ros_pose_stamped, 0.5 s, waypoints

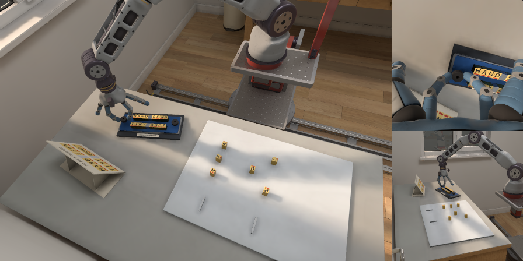R 776 -451 54, -1 0 -100, -54 84 0, 126, tips 19 -99 131, 18 103 128, -18 19 150, -18 -19 150. Camera 1184 109 758, -50 -29 -82, -39 92 -8
pose: {position: {x: 0.7757, y: -0.4513, z: 0.0540}, orientation: {x: 0.279, y: -0.960, z: 0.001, w: 0.007}}
gripper: {position: 0.1261}
thumb: {thumb_x: 0.0185, thumb_y: -0.0987, thumb_z: 0.1311}
index: {index_x: 0.0184, index_y: 0.1031, index_z: 0.1284}
middle: {middle_x: -0.0184, middle_y: 0.0191, middle_z: 0.1501}
ring: {ring_x: -0.0184, ring_y: -0.0186, ring_z: 0.1500}

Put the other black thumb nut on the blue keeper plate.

pose: {position: {x: 0.7753, y: -0.4517, z: 0.0523}, orientation: {x: 0.279, y: -0.960, z: 0.001, w: 0.007}}
thumb: {thumb_x: 0.0184, thumb_y: -0.0989, thumb_z: 0.1302}
index: {index_x: 0.0184, index_y: 0.1034, index_z: 0.1282}
middle: {middle_x: -0.0184, middle_y: 0.0085, middle_z: 0.1472}
ring: {ring_x: -0.0184, ring_y: -0.0080, ring_z: 0.1471}
